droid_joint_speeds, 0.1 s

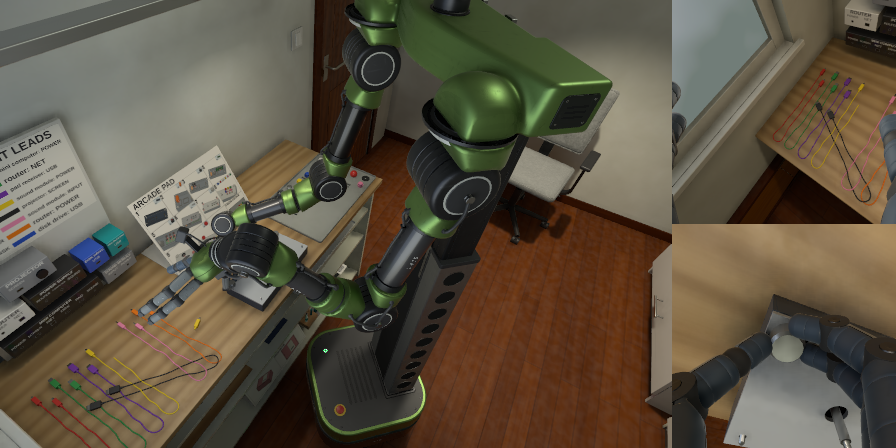R joints 1 8 66 40 -69 91, 504 -168 61, -1 -4 -100, -26 -97 4, 13, tips 0 -16 144, 12 12 145, -12 17 146. L joints 0 8 133 34 -98 69, 598 166 522, 85 5 -53, -16 -93 -34, 126, tips 0 75 145, 12 -75 147, -12 -74 146. Torso joints 825. Base. Camera 421 667 1184, -22 -66 -72, -97 24 7

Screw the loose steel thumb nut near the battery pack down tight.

[-0.01, -0.02, 0.03, -0.03, 0.10, 0.15, 1.00, 0.000, 0.000, 0.000, 0.000, 0.000, 0.000, 0.000, 0.000, 0.000, 0.00, 0.00, 0.00, 0.00, 0.00, 0.00, 0.00, 0.000, 0.000, 0.000, 0.000, 0.000, 0.000, 0.000, 0.000, 0.000, 0.000, 0.000, 0.000, 0.00]
